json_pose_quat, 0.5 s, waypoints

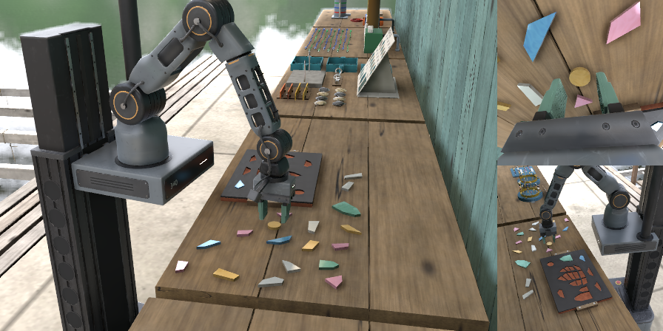R 451 -15 857, -1 0 -100, -100 -4 1, 47. Base. Camera 884 -1188 1506, -36 85 -38, 92 39 -2
{"arm": {"position": [0.451, -0.015, 0.857], "rotation": [0.001, 0.723, -0.691, -0.003], "gripper": 0.047}, "base": [0.000, 0.000, 0.000]}

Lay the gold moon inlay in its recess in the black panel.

{"arm": {"position": [0.451, -0.015, 0.845], "rotation": [0.001, 0.678, -0.735, -0.003], "gripper": 0.040}}
